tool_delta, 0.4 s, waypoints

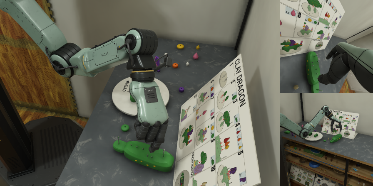R 13 594 444, -23 97 -9, 39 0 -92, 47, tips 19 10 148, 20 101 150, 8 52 89, -14 49 80. Base. Camera 715, 0 69 72, 100 1 0

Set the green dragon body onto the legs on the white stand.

R502500507517499563499t500500500i500500500m500500500r500500500 B500500500
